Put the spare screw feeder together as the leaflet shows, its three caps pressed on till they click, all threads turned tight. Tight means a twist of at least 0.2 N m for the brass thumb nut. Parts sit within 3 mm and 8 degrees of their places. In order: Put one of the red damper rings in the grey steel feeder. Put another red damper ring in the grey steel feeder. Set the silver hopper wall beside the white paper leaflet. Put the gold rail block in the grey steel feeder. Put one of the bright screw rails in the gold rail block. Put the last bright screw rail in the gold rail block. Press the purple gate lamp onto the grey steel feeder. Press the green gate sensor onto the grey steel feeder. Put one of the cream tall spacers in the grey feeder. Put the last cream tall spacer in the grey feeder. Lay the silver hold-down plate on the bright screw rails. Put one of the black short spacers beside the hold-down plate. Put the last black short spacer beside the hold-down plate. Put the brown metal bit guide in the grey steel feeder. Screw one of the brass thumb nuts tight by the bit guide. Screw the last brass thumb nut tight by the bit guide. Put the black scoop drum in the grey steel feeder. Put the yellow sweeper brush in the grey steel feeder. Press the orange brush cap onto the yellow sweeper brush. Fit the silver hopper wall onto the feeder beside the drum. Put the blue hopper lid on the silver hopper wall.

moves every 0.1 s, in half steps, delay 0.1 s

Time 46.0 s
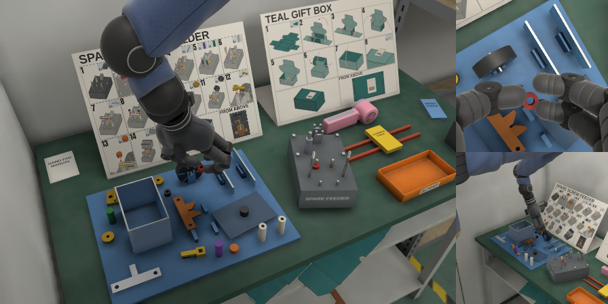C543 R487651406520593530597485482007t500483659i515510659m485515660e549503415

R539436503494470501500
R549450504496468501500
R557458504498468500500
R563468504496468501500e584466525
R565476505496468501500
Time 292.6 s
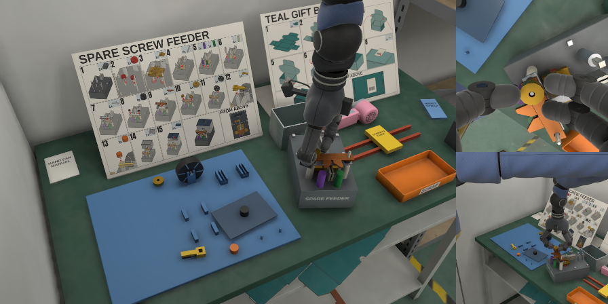C543 R546647407499600500530500595022t500477659i515521660m485521660e637507427

R500496498500444500500
R498496498500480500500t500501499
hold
hold
Ri500495500m500495500
Rt500501500
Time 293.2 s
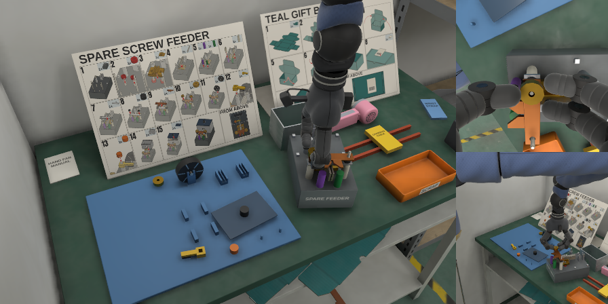C543 R546647407500600500505500600021t500477659i515521660m485521660e636505428

Rt500501500i500495500m500495500
Rt500501500i500495500m500495500
Rt500501500i500495500m500495500
Ri500499500m500495500
Ri500499499m500499499
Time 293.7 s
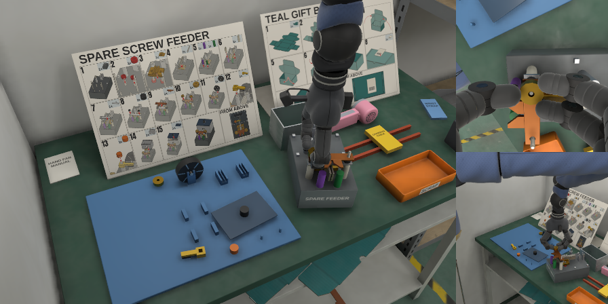C543 R546647407500600500506500600014t500477659i515515661m485514660e636505428

Rt500505498i500496498m500498498
Rt500508496i500494497m500495497
Rt500508496i500493496
Rt500508496i500492496m500494497
Rt500508497
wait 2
R499498496500518500500
R499498496500556500500
R501498496500584500500m500493497
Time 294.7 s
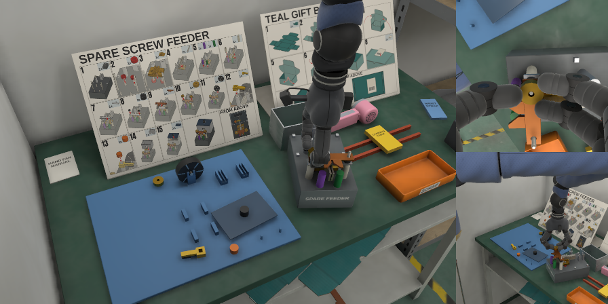C543 R546647407500600500518500598013t500479659i515515661m485514660e636507427

R501498496500592500500t500509496i500491495m500492496e508512497
R499498496500594498500t500510495i500490494m500491495
R499498496500594498500
R499498496502592500500
R500498498502592500500e510512499
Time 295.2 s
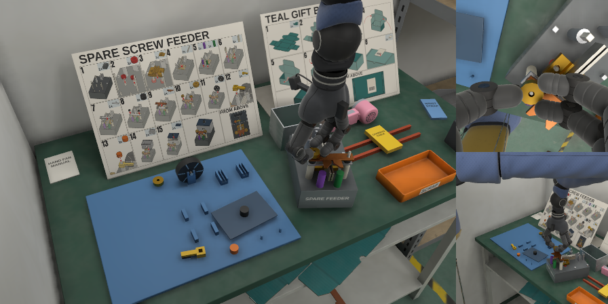C543 R546647406500600500588500548013t500479659i515515661m485514661e638510427

R500498498500594500500
R500498498500594500500
R500498498500594500500e506510497
R500498498500594500500
R500498498500592500500
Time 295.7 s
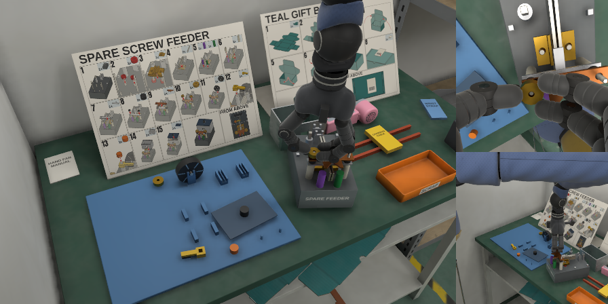C543 R546647406500600500592500461013t500479658i515515661m485514661e640513427

R500498498500592500500e508514497
R500498498500594498500
R500498498500594498500e506508499
R500498498500594500500
R502498498502594500500
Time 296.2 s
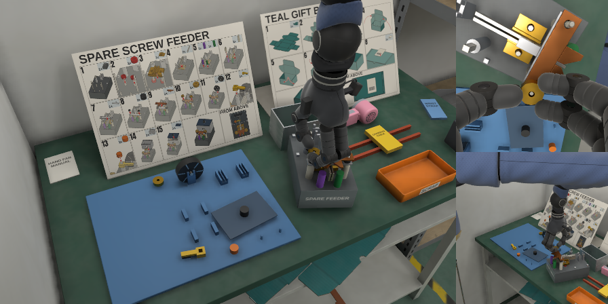C543 R545647406500600500526500403013t500479658i515515661m485514661e641516426

R502498498502592500500e504510497
R502498498500592498500
R502498498500594498500
R502498498500594500500e510510497
R502498498500592500500
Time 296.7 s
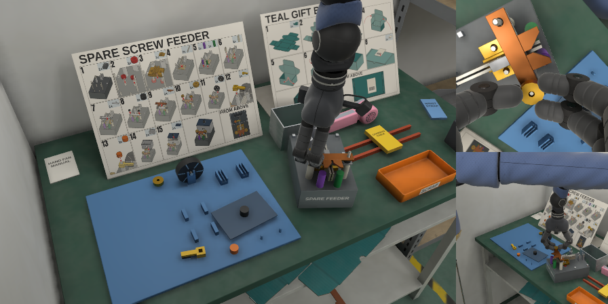C543 R545647406500600500440500420013t500479658i515515661m485514660e642518426

R502498498500592500500
R502498498500594500500e506508497
R502498498500594498500
R501498496500594498500
R501498496500594500500e508508497
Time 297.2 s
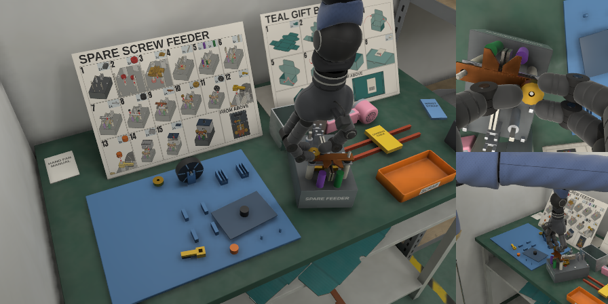C543 R545647407500600500400500498013t500479658i515515661m485514660e643521425

R501498496500592500500
R501498496500592498500
R501498496500594498500
R499498496500594500500e506508497
R501498496500582500500
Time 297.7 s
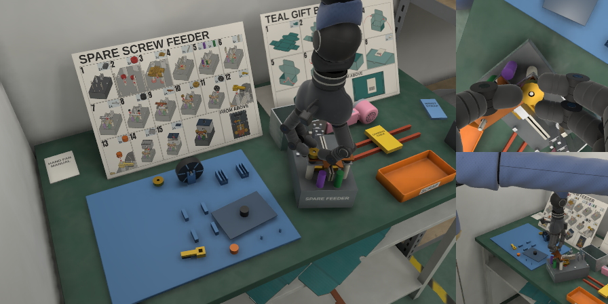C543 R546648407500600500437500577013t500479658i515515661m485514660e644523425

R499498496500546500500
hold
hold
Rt500508496i500490495
Rt500504499i500495498m500496498
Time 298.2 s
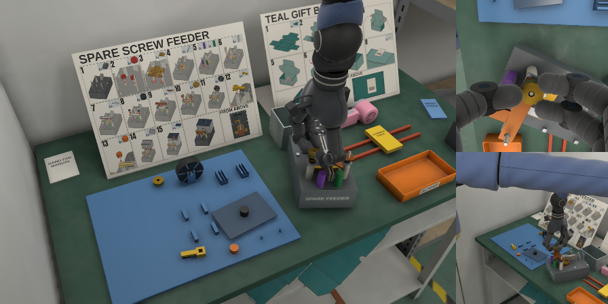C543 R546648407499600500462500592013t500479659i515515661m485514660e645524425

Rt500499500i500501500m500501500
Rt500498500i500502500m500502500
Rt500497500i500503500m500503500
Rt500496500i500504500m500504500
hold
Rt500500499i500504500m500504500
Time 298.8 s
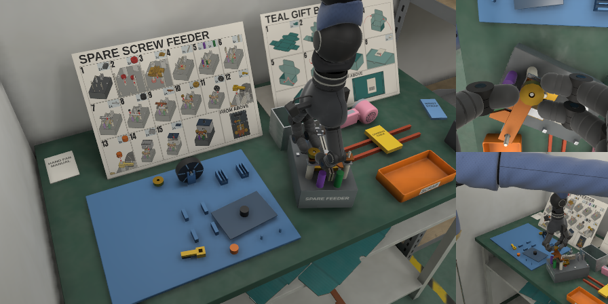C543 R545648407499600500461500592022t500475659i515519661m485518661e644524425

Rt500502500
R501498496500472500500t500503500i500501499
R502498498500432500500e498494500
R500496498500412500500
R500496498500408500500
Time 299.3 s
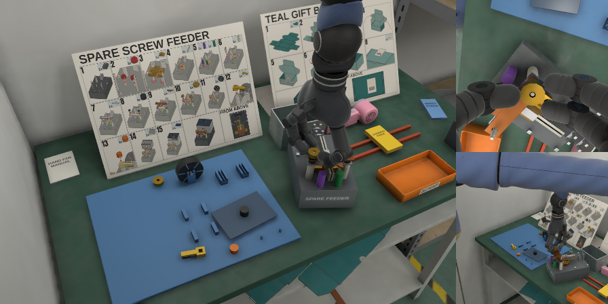C543 R546648407500600500427500568022t500477659i515521660m485521661e644523425

R500498498500406500500e500490502
R500498498500406502500
R499496496500408502500
R501496496502408500500e500490502
R500496498502406500500
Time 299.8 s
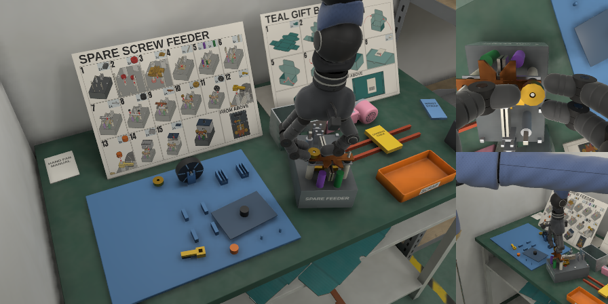C543 R546648406500600500401500484021t500477659i515521660m485521661e643520425

R498496498500406500500
R499498496500406500500e496494501
R501498496500408500500
R499496496500408500500e498488502
R500496498500406502500
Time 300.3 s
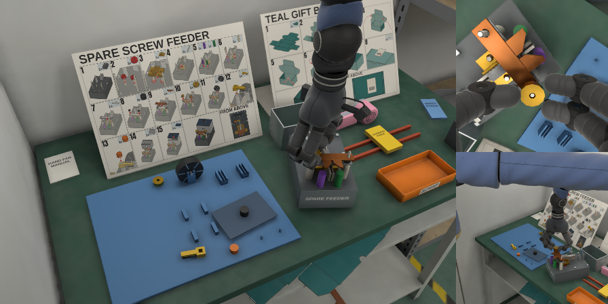C543 R546648406500600500451500413021t500477659i515521660m485521661e642518426

R498496498500406502500
R499498496500408500500e494494501
R499498496502408500500
R500498498502406500500e498488502
R500496498500406500500
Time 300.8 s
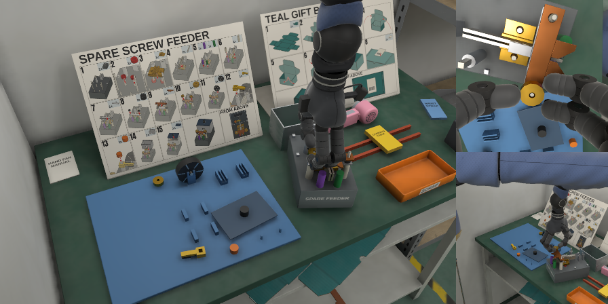C543 R546648407500600500539500408021t500477659i515521660m485521661e640515426

R499496496500406500500
R501498496500408502500e502490500
R501498496500408502500
R501496496500406500500
R499496496500406500500t500501500
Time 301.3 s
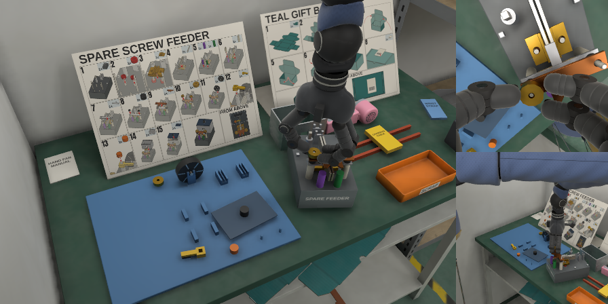C543 R546648407500600500597500474022t500477659i515521660m485521661e639513427

R500498498500408500500e498488502
R502498498500408500500
R499496496500406500500
R501496496500406502500e498490498
R502498498500408502500
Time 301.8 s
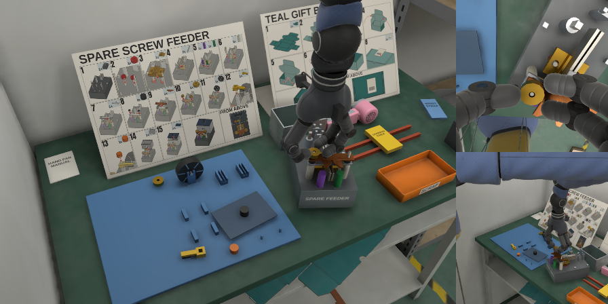C543 R546648406500600500580500560021t500477659i515521660m485521661e638509427

R500498498500408502500
R502498498500406500500e494488503
R500496498500406500500
R500496498500428500500
R500496498500468500500
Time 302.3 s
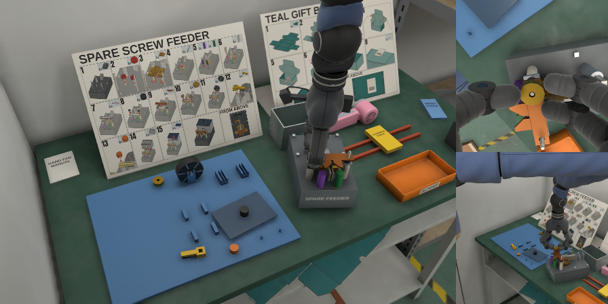C543 R546648406500600500509500600021t500477659i515521660m485521661e636506428

hold
R502498498500500500500
hold
Rt500501499
Rt500501500i500495500m500494500
hold
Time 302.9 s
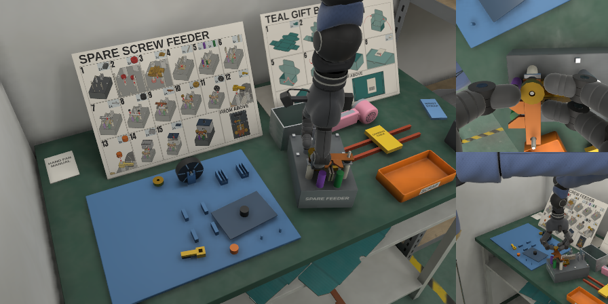C543 R546648406500600500506500600021t500477659i515521660m485521661e636506427

Rt500501500i500495500m500494500
Ri500498500m500494500
Rm500499499
Rt500504498i500497498m500498498
Rt500507497i500494497m500496497
Rt500507496m500495497
Rt500508497i500493497m500495498
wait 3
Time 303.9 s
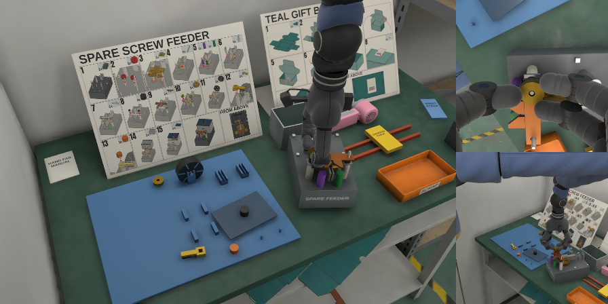C543 R546648406500600500506500600014t500479658i515517661m485514660e636506428

R500498498500522500500
R498500498502560500500
R498502498502584500500i500492496m500494498
R498500498500592500500t500509496i500491495m500494497e508512499
R498500498500594500500t500510495i500490495m500493497
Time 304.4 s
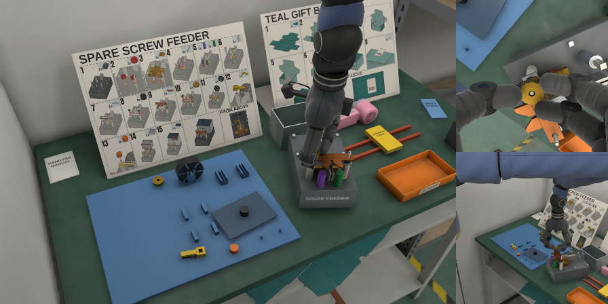C543 R546648406500600500559500581014t500479658i515517660m485513660e637509427

R498500498500596500500e510510499
R498502498500596500500
R500502500500594500500
R500500500500594500500
R500502500500594498500e504510499
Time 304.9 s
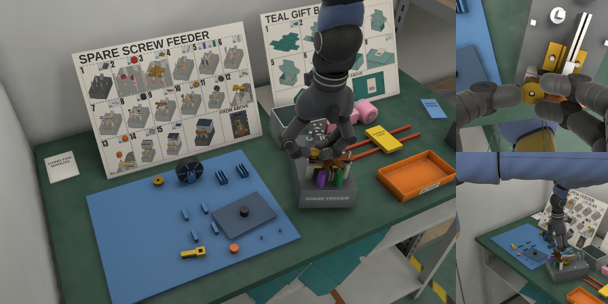C543 R546648406499600500600501503014t500479658i515517661m485513660e639512427

R500502500500594498500
R500500500500594500500
R502502500500594500500e510512497
R502502500500594500500
R502502500502594500500
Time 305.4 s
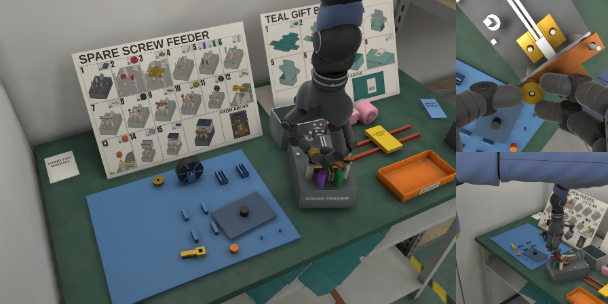C543 R545648406499600500565500424014t500479658i515517661m485514660e640514426

R502502498502594498500
R502502498500594498500e506510499
R502502498500594500500
R502502498500594500500
R504502497500594500500e508510497
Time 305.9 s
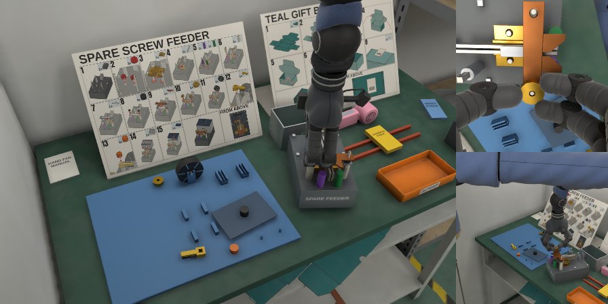C543 R545648407499600500480500402014t500479658i515517661m485514660e642518426

R504502497500594500500
R501502496500596498500
R501502496500596498500e502514498
R501502496500594500500
R501502496500594500500e506510497
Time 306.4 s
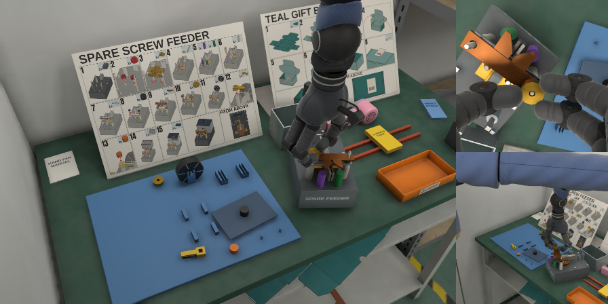C543 R545648407499600500410499456014t500479658i515517661m485513660e643520425

R501502496500594498500
R501502494500594498500
R499502494500594500500e506510497
R499502494500594500500t500509496i500489494
R499502494500594500500
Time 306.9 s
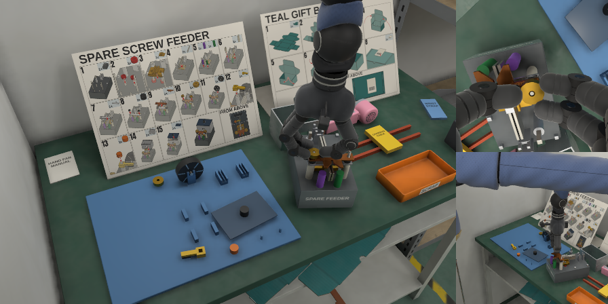C543 R546648407499600500410499543014t500479658i515517661m485513660e644522425

R499502494500594498500e502514498
R499502494500594498500
R497502494500578500500
R497502496500542500500e504502499
hold
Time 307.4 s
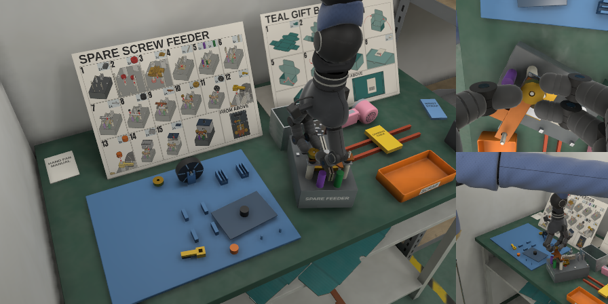C543 R546648407499600500461500592014t500479658i515517660m485513660e645524425

hold
Rt500508497i500491495m500495498
Rt500503499i500496498m500498499
Rt500499500i500501500m500501500
Rt500498500i500502500m500502500
Rt500497500i500504500m500504500
hold
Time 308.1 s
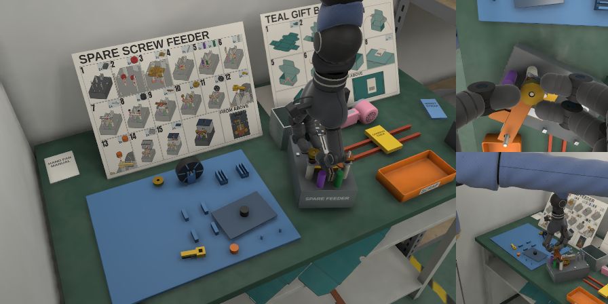C543 R546648407500600500461500592018t500476658i515518660m485515659e644524425

Rt500498500
R499496496
R501496496500498500500
R502496498500468500500t500501500
R500496498500430500500t500502500
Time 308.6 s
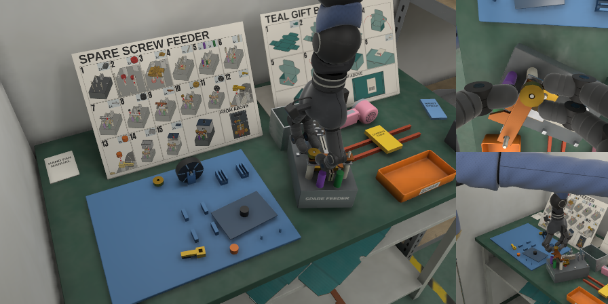C543 R546648407500600500452500588022t500474658i515520660m485518660e644524425

R499498496500410500500i500501500m500503500e500492502
R499498496500406502500t500502500
R500496498502408502500
R500496498502408500500e498490502
R499498496500406500500
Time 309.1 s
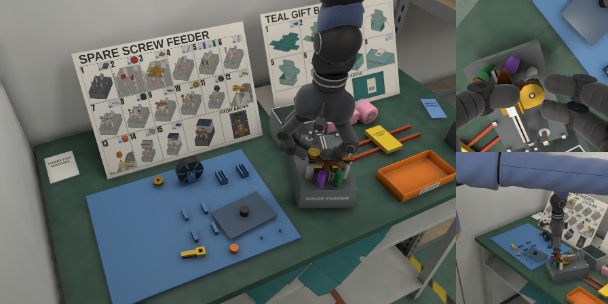C543 R546648407499600500402499518022t500477658i515521660m485520660e643522425

R499498496500406500500
R500498498500408500500t500501501e496494501
R500496498500408500500
R500496498500408500500e500488502
R499498496500406500500
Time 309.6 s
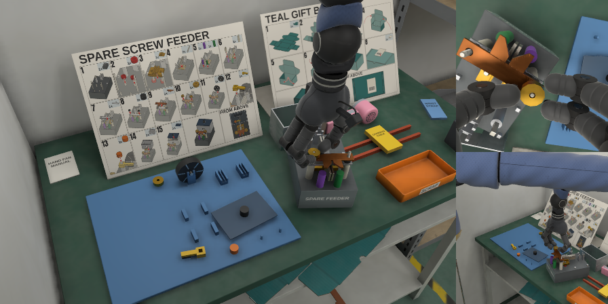C543 R546648407500600500425500434021t500477659i515521660m485520660e642519426

R499496496500406502500
R499498496500408502500t500500499e500492500
R500498498502408500500t500501499
R498496498502406500500
R499498496500406500500e498488502
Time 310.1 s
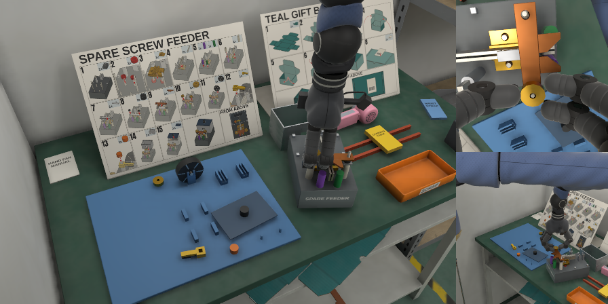C543 R545648407500600500506500400021t500477659i515521660m485520660e641517426

R501498496500408500500
R499496496500408502500
R499496496500408502500
R499496496502406500500e496488503
R499496496502406500500
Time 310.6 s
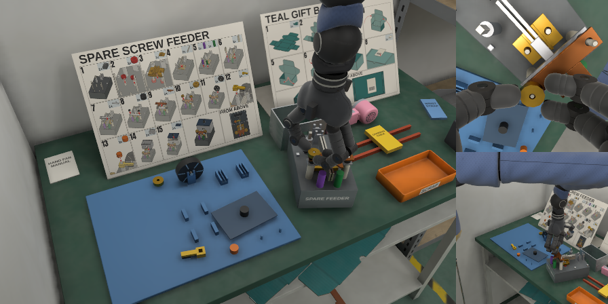C543 R546648407499600500582501442021t500477659i515521660m485520660e640514427

R499496496500408500500
R501498496500408500500e498492500
R502498498500406500500
R502498498500406502500e500488500
R502498498500408502500
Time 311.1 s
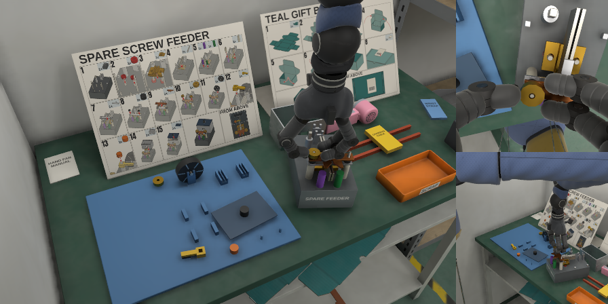C543 R545649407499600500596501529021t500477659i515521660m485520660e638511427

R501496496500408500500
R501496496500406500500e496490501
R502498498500406500500
R500498498500408502500
R500496498500408502500t500501499e496486503
